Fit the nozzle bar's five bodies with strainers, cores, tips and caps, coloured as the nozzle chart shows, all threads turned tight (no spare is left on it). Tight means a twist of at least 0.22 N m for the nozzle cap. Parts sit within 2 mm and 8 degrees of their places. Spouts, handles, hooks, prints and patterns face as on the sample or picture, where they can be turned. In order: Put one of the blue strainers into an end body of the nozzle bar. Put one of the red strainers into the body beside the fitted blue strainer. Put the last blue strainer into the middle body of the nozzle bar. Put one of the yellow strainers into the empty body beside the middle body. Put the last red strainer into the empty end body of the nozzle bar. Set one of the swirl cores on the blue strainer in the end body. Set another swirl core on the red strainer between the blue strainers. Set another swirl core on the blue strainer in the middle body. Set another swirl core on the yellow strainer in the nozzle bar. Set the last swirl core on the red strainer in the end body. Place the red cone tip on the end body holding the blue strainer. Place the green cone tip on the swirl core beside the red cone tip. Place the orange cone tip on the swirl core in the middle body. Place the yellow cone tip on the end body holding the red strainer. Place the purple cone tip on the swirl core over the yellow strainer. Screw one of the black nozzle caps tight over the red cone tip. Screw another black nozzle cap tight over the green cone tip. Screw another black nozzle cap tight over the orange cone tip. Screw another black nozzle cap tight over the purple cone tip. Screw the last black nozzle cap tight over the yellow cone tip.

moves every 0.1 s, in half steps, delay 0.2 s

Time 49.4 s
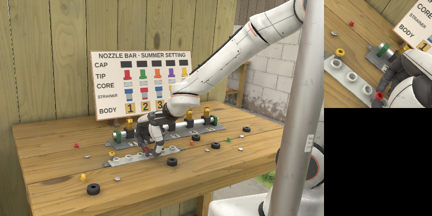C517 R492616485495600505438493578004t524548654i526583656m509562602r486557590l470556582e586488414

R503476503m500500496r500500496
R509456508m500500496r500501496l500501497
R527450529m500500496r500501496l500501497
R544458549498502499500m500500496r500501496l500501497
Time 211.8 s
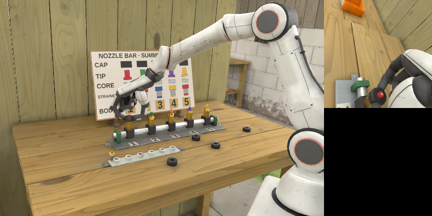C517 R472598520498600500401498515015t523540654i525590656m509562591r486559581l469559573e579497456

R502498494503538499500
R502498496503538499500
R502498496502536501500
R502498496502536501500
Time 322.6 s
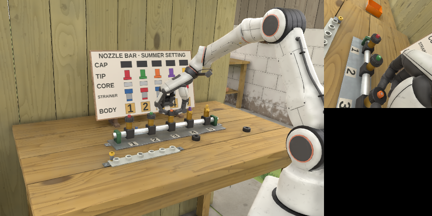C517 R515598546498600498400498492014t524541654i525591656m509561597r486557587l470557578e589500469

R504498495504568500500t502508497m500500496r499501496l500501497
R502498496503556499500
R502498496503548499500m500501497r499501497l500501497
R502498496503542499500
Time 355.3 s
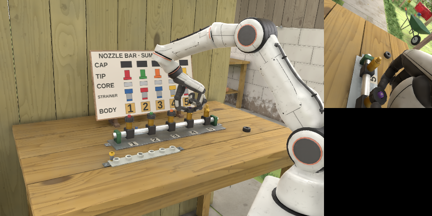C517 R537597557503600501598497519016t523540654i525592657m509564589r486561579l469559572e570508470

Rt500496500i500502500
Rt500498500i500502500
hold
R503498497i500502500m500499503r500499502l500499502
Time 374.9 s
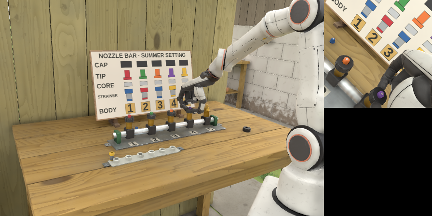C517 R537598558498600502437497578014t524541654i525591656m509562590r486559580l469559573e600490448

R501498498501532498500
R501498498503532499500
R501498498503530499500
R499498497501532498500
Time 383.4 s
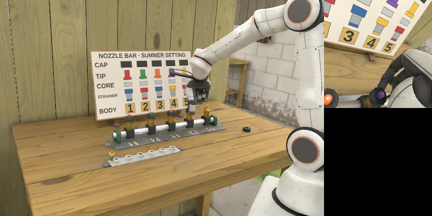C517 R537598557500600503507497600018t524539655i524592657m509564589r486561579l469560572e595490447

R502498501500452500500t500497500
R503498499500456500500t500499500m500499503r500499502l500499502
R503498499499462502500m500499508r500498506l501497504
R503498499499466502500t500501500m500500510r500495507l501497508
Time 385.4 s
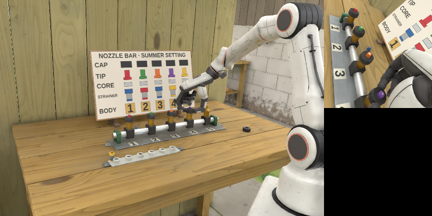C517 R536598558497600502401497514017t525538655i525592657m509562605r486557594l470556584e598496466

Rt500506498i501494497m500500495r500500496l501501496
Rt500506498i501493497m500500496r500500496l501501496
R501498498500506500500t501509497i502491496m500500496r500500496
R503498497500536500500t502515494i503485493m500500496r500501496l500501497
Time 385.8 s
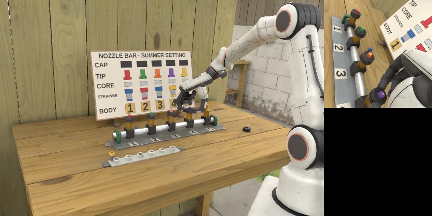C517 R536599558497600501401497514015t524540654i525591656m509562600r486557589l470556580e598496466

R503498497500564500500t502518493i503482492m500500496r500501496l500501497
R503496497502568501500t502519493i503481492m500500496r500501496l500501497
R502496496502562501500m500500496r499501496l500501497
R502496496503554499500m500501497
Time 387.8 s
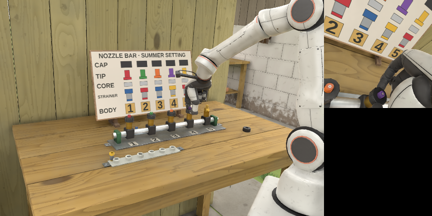C517 R537598558500600503493497600014t520541654i525590656m509564589r486561580l469559572e597490446

R500496500500514500500t509520492
R501496498500512500500
R501498498500496500500
hold
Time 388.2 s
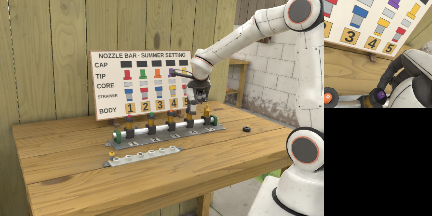C517 R537598558500600503506497600014t520541654i526589656m509564589r486561580l469559572e595490447

hold
hold
hold
R500498500500508500500
R500498500500514500500t509520492i502483492
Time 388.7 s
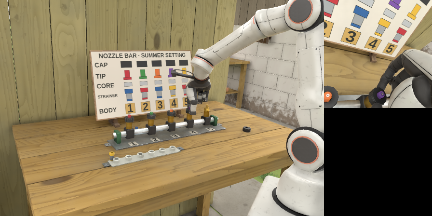C517 R537598558500600503503497600014t521541654i526589656m509564589r486561580l469559572e596490446

hold
hold
hold
R501496498t505510497i501491497
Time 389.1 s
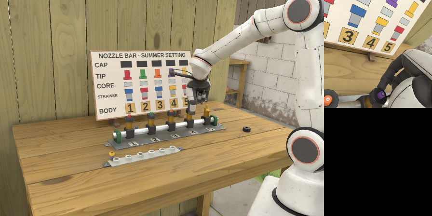C517 R537598558500600503508497600015t521541654i525589656m509564589r486561580l469559572e595490447

Rt499500500i500499500
Rt500499500i500501500
Rt500498500
Rt501498499i500502499
Rt501498500i500502499
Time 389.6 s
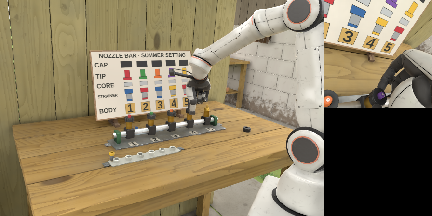C517 R537598558500600503508497600017t520539655i525591657m509564589r486561580l469559572e595490447

Rt501492500i499509499m500499506r500500504l501498504
Rt502494500i499509500m500499508r500499506l500498505
Rt502497500i499506500m500501510r500495507l501498509
Rm500500509r500497508l501498506
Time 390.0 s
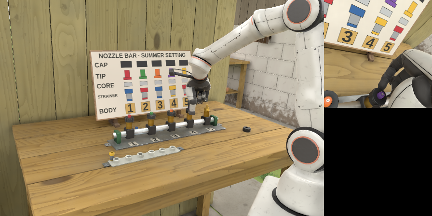C517 R537598558500600503509497600025t521534654i524597656m509563592r486560582l469558574e595490447

R503496499m500499508r500500505l500500504
R503478499m500498506r500501505l500500502
R504458500r500500503l500500503
R522444500500494500500l501500502
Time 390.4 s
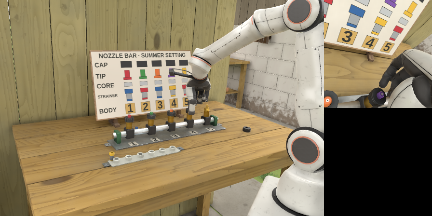C517 R537597558500600503509497600027t523533654i523601656m509562604r486558591l469556582e596490446

R542444503500488500500r500499502l501500502
R571462506500480500500r500500501l501499501
R592486509500472500500
R592500509500472500500
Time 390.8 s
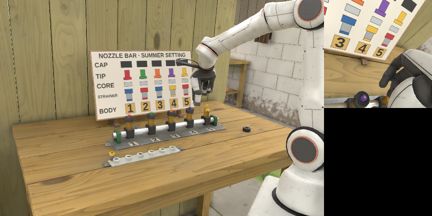C517 R546586559500600504500496600027t523533654i523601656m509562605r486557594l470556584e602488440

R579500508498476499500
R573502507498478499500
R571508506500478500500
R569514506500478500500
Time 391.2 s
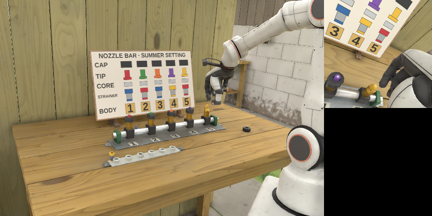C517 R564586561499600503480497598027t523533654i523601656m509562605r486557594l470555585e607488435

R567518507500480500500
R567526507500480500500
R567532507500478500500
R569536508501478498500
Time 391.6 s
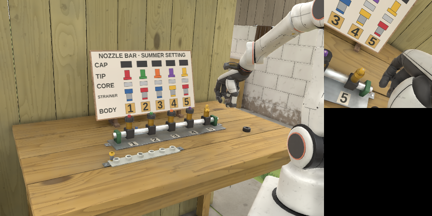C517 R579590562498600502465497594027t523533654i523601656m509562605r486557594l470555585e608488436

R575538508501478498500
R577540507500476500500
R577540509500476500500
R570536508501478498500
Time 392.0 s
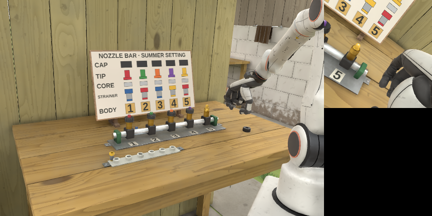C517 R593598564498600502452497587027t523533654i523601656m509562605r486557594l470555585e609488442

R554528506501482498500
R534516502501490498500
R515508500
hold
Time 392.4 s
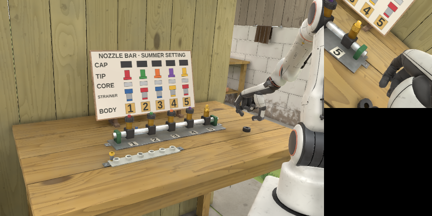C517 R607605565498600502439497579027t523533654i523601656m509562605r486557594l470555585e613491452

hold
hold
R499498497500498500500
R499500497
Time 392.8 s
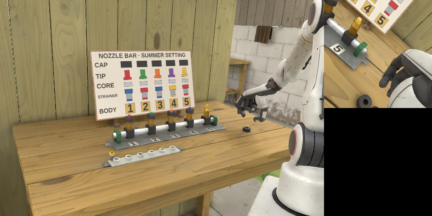C517 R608606565498600502439497579027t523533654i523601656m509562605r486557594l470555585e614491453

R496510498
R494524499498500499500
R494538498498498499500
R496542498
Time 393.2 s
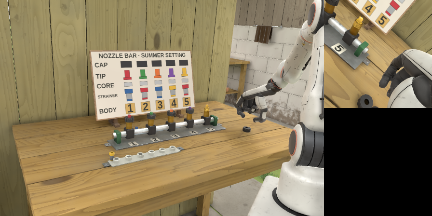C517 R608608565498600502438498578027t523533654i523601656m509562605r486557594l470555585e614492455

R497542497
R498534499t501504500i500499500
R498526499t501507500i500496500
R500518500
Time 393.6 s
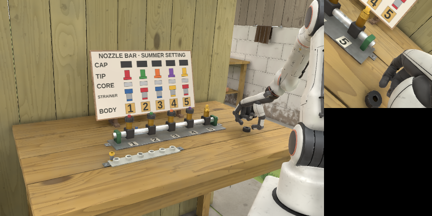C517 R607617565498600501437498578026t523533654i523600656m509562605r486557594l470555585e615493460

R501508498i501496500
Ri500496500
Rt500501500i500496500
Rt500501500i500496500
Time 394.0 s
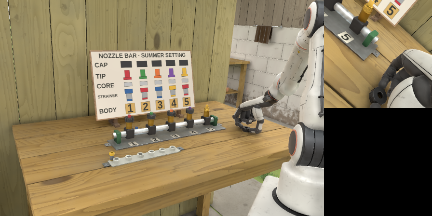C517 R607620565499600501437498578018t524539654i524596656m509562605r486557594l470555585e615494461

Rt500499500i500500501
Rt500501499i500498499m500500499r500500499l500500499
Rt501504498i501495498m500500496r500500496l500501497
Rt501508497i502492496m500500495l501501496
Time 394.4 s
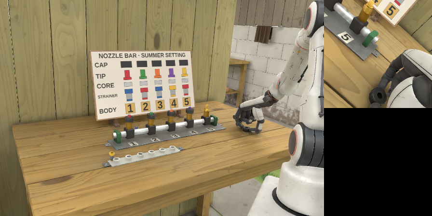C517 R607620565499600501437498578017t524539654i524594657m509561605r486557594l470555585e615494461

Rt501507498m500500495r500500496l501501496
Rt501508498i501492498m500500495r500500496l501501496
R498500499m500500496r500500496
R496500498m500500496r500501496l501501497
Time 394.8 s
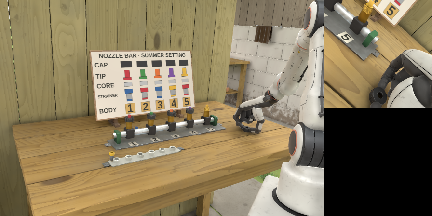C517 R607620565499600501437498578015t524541654i525592655m509562600r486557589l470556580e615494461

Rt501508498m500500496r500501496l500501497
Rm500500496r499501496l500501497
Rm500500496r499501496l500501497
Rm500501497l500501497
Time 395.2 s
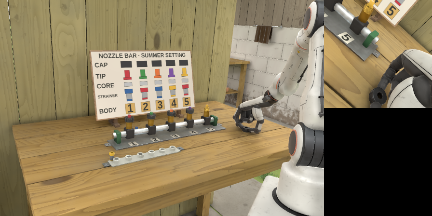C517 R607620565499600501437498578014t524541654i525591656m509562593r486558584l470558576e615494461

R498488499
R498468499m500502498r500502498l500501498
R487444501
R464428502
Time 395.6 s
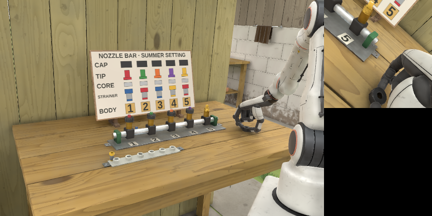C517 R606617565498600501437498578015t524541654i525591656m509563590r486559581l469559573e615493459

R442420503r499502499
R428420506
R423420506
R423420508
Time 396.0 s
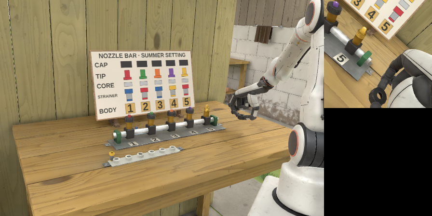C517 R597603566499600502437498578015t524541654i525591656m509564589r486561579l469560572e612491453

R423420508500502500500
R423422506
R419436507
R414464509
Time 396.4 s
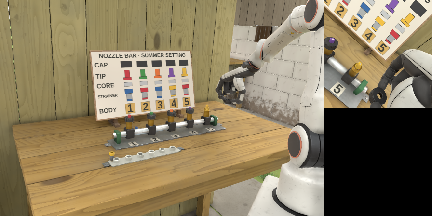C517 R580585568500600502438499579015t524541654i525591656m509564589r485561579l469560572e608489447

R418490509
R435506505501500503500
R457508503
R482506501
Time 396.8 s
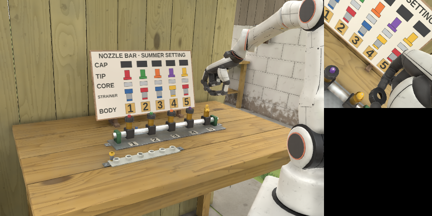C517 R561579570499600501438499579015t524541654i525591656m509564589r485561579l469560572e605490448

hold
hold
hold
hold
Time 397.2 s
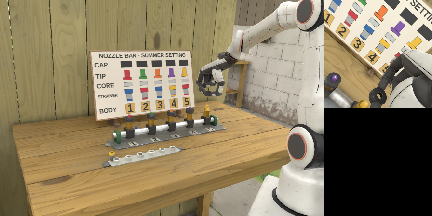C517 R558580571499600502438498579015t524541654i525591656m509564589r485561579l469560572e604490449

hold
R503498499
hold
hold
hold
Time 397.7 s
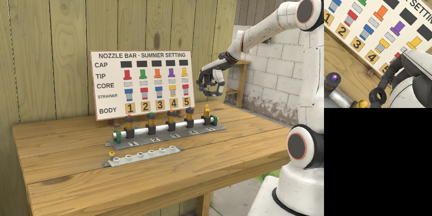C517 R559580571498600502438498579015t524541654i525591656m509564589r485561579l469560572e604490449

R499510497
R498522499
R498532499500502500500
R498532499
R497534497
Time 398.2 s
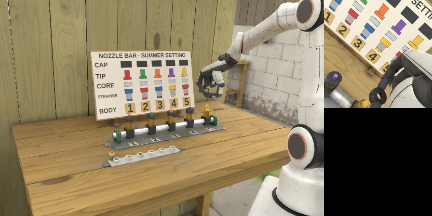C517 R559583571498600502438498579015t524541654i525591656m509564589r485561579l469560572e604490449

R499532497
R501530498
R501526498
R501520498
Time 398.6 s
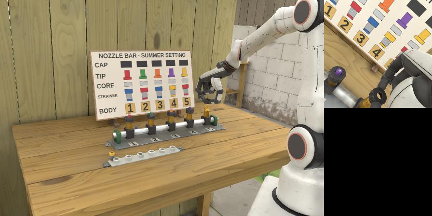C517 R558591571499600502439498579015t524541654i525591656m509564589r485561579l469560572e603491452

R500516500
R501514498
R499510497
R501510498
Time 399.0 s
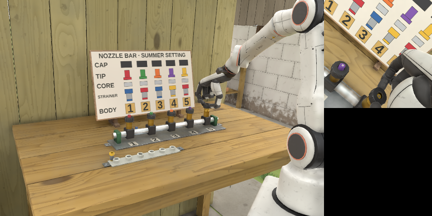C517 R558595571499600502439498579015t524541654i525591656m509564589r485561579l469560572e603491453

hold
hold
hold
R501496498
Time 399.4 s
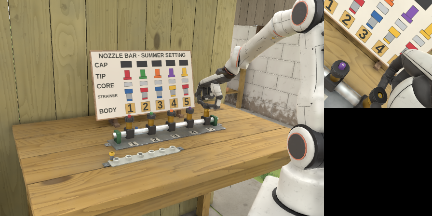C517 R558596571498600502439497579015t524541654i525592656m509564589r485561579l469560572e603491454

R502486496
R501488498
R501492498
Rt501509497
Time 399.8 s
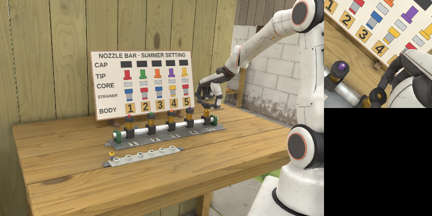C517 R558595571499600502439498579015t524541654i525591656m509564589r485561579l469560572e603491453

hold
hold
R498502499
R498504499
hold
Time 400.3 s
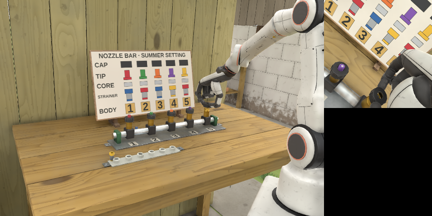C517 R558594571499600502439498579015t524541654i525592656m509564589r485561579l469560572e603491453

R501502498
R501504498
R501506498
R501506498
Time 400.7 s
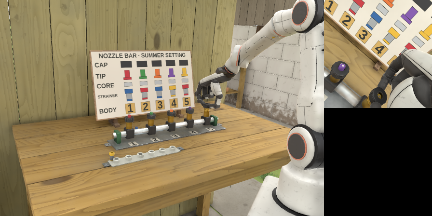C517 R558595571499600502439498579015t524541654i525592656m509564589r485561579l469560572e603491453

R501508498
R501510498
hold
hold
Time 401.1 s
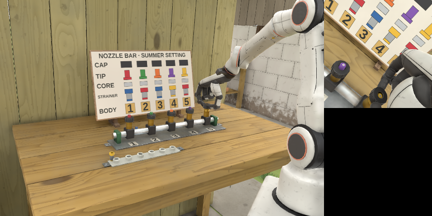C517 R558596571498600502439497579015t524541654i525592656m509564589r485561579l469560572e603491453

R500508500
hold
hold
hold
hold
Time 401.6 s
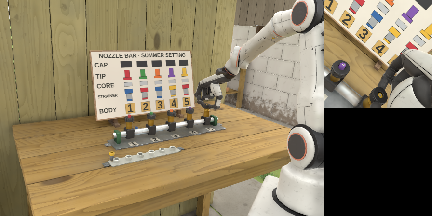C517 R558596571498600502439498579015t524542653i525592656m509564589r485561579l469560572e603491454

hold
hold
hold
R501492498
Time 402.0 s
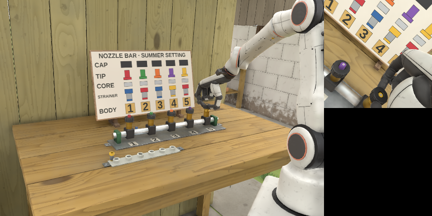C517 R558596571499600502439498579015t524542653i525592656m509564589r485561579l469560572e603491454

R503484499
R503484499
R501492498
hold
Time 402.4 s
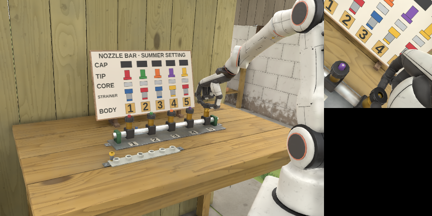C517 R558594571499600502439498579015t524542654i524592656m509564589r485561579l469560572e603491453

hold
hold
R499502497
R500504496
R500504496
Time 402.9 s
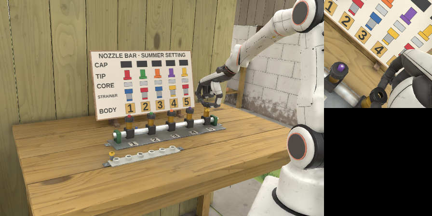C517 R558594571499600502439498579015t524542654i524592656m509564589r485561579l469560572e603491453

R501504498
R501504498
R501506498
R501506498
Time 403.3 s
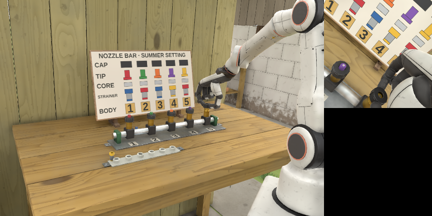C517 R558595570498600502439498579015t524542654i524592656m509564589r485561579l469560572e603491453

R501508498
R501508498
R501504498
R500498500
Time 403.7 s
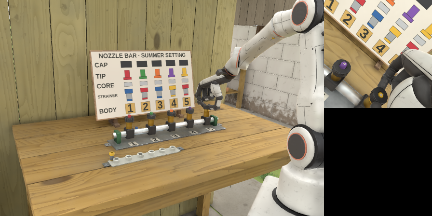C517 R558597570499600502439498579015t524542654i525592656m509564589r485561579l469560572e603491454

R499496502
hold
hold
R500496500501516498500
R500498500501534498500
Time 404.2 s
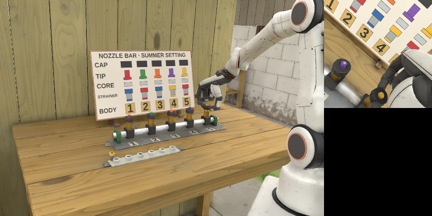C517 R558597571498600502439498579015t524541655i525591656m509564589r485561579l469560572e603491454

R500496500501538498500i501494498
R501496498500534500500
R500496500503532499500
R500496500501534498500
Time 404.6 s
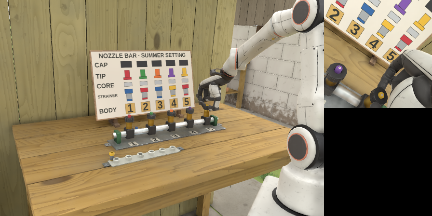C517 R558597571499600502455498589015t524541655i525591656m509564589r485561579l469560572e603490451

R500496500501534498500
R500498500501534498500
R500496500501536498500
R500496500501542498500
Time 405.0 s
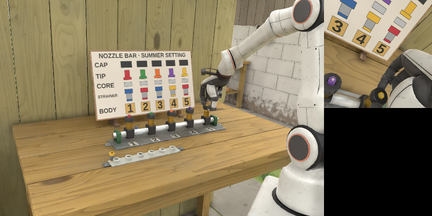C517 R558597570499600502482497598015t524541655i525591656m509564589r485561579l469560572e601490449

R500498500501548498500
R500498500501560498500
R500496500501572498500
R500496500499584497500
